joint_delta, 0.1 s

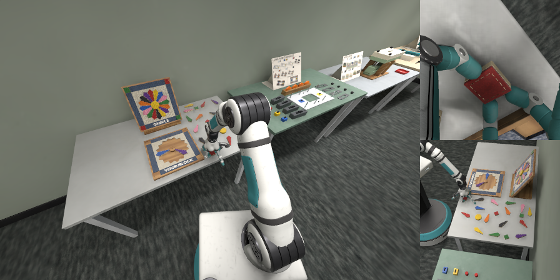R joints -15 41 102 0 37 -93, 583 139 8, 1 0 -100, -30 95 0, 36, tips 0 -27 132, 108 -35 133, 14 21 133, -15 21 132, -108 -35 133. Torso joints 654. Base. Camera 21 183 797, 66 -4 -75, -5 -100 0

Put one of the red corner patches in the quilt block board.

R490474506499521531498t500501500i496501503m500499499r500499500l502501502
